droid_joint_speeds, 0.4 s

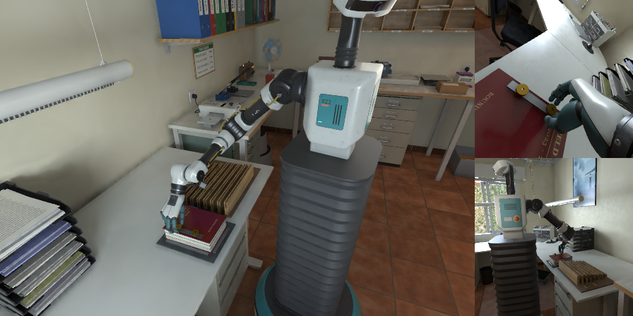R joints -14 48 95 54 -42 -12, 379 -461 95, 0 -1 -100, 98 21 0, 31, tips 15 24 124, 24 70 125, 6 70 126, -10 41 66, -21 40 59. Torso joints 439. Base. Camera 882 179 864, -71 -48 -51, -54 84 -4

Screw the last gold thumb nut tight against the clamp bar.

[0.58, -0.01, -0.61, 0.97, -0.93, -2.01, 0.67, 0.000, 0.000, 0.000, 0.000, 0.000, 0.000, 0.000, 0.000, 0.000, 0.000, 0.000, 0.000, 0.000, 0.000, 0.000, 0.000, 0.000, 0.000, 0.000]
